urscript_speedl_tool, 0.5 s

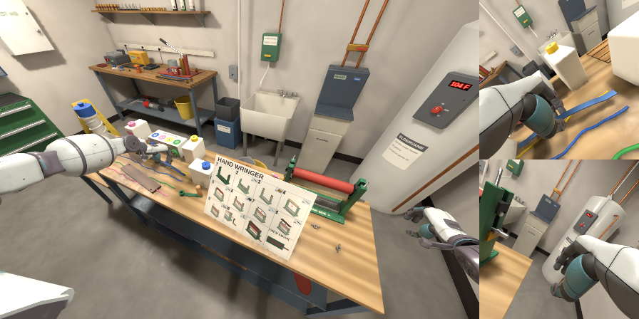R 659 602 269, 17 94 30, 47 -34 81, 31, tips 22 32 154, 34 83 155, 9 84 154. L -439 674 677, 2 100 3, -49 4 -87, 9, tips 21 -43 152, 34 -72 154, 9 -72 154. Base. Camera 728, 0 69 72, 100 0 0

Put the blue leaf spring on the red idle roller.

speedl(in_tool([0.000, 0.000, 0.000, 0.00, 0.00, 0.00]), a=5) # right
rq_move(188) # right
set_thumb([0.000, 0.000, 0.000]) # right
set_index([0.000, 0.000, 0.000]) # right
set_middle([0.000, 0.000, 0.000]) # right
speedl(in_tool([0.018, -0.025, -0.125, -0.01, 0.07, 0.00]), a=5) # left
rq_move(255) # left
set_thumb([0.000, 0.000, 0.000]) # left
set_index([0.000, 0.000, 0.000]) # left
set_middle([0.000, 0.000, 0.000]) # left
set_base([0.000, 0.000, 0.000])
